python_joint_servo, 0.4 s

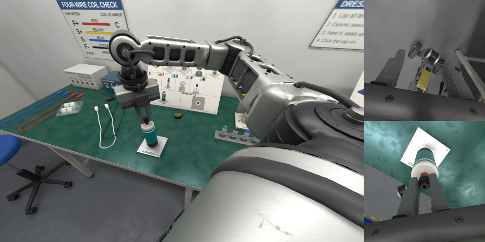R joints 91 48 -81 113 -85 99 -100, 401 -178 161, 0 0 -100, -24 -97 0, 17. L joints 117 80 -98 122 -75 104 -111, 331 333 211, -1 0 -100, 43 -91 0, 57. Torso joints 363. Base. Head -44 44. Camera 99 -57 440, 52 -50 -70, -70 -72 0
right.servo_j([1.591, 0.833, -1.412, 1.968, -1.491, 1.723, -1.752])
right.gripper.move(0.017)
left.servo_j([2.047, 1.388, -1.709, 2.124, -1.315, 1.809, -1.941])
left.gripper.move(0.057)
torso.move(0.363)
base.move(0.000, 0.000, 0.000)
head.move(-0.770, 0.769)

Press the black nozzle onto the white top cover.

right.servo_j([1.584, 0.834, -1.415, 1.968, -1.499, 1.717, -1.754])
right.gripper.move(0.000)
head.move(-0.767, 0.769)
